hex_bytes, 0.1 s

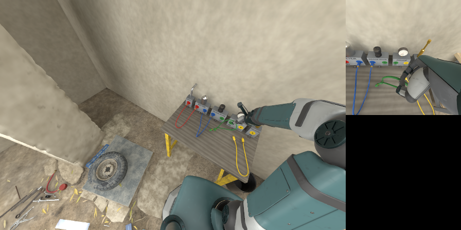R 382 593 400, -39 89 22, 86 27 43, 0, tips 18 35 106, 20 50 108, 7 45 63. Base. Camera 856, 0 79 61, 100 0 0

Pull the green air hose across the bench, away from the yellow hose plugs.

8368A682A7FF822834FFF800800800800800800800800800800800800
